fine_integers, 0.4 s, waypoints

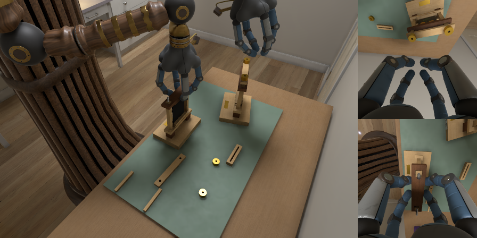R 454 10 198, -1 -1 -100, 61 -79 0, 39, tips 0 -29 178, 30 5 177, 4 29 177, -29 -3 177. L 674 160 329, 39 -6 -92, -59 75 -29, 26, tips 0 23 178, 23 0 179, 0 -23 179, -23 0 179. Base. Camera 714 -577 720, -29 64 -72, 92 40 -2
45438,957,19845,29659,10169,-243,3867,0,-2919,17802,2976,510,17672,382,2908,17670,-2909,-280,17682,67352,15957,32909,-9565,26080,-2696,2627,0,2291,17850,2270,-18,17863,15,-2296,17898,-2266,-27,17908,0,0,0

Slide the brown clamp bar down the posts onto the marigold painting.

45479,1001,18389,29659,10169,-212,2370,100,-1753,17228,1770,-873,17160,-884,1771,17082,-1789,964,17160,67334,15971,32918,-9565,26078,-2700,2663,0,2342,17841,2291,-28,17875,10,-2311,17892,-2315,-4,17895,7,1,-1
